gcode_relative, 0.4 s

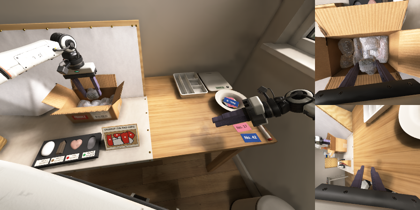R 499 -161 89, -9 76 -64, 8 -63 -77, 26. L 506 480 102, 0 0 -100, -42 91 0, 62. Base. Head 15 48. Camera 146 21 530, 65 17 -74, 26 -97 0

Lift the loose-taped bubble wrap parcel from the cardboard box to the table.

T2 G91 G1 X-0.7 Y-3.6 Z80.1 A0.0 B-0.1 C0.6 S57.8
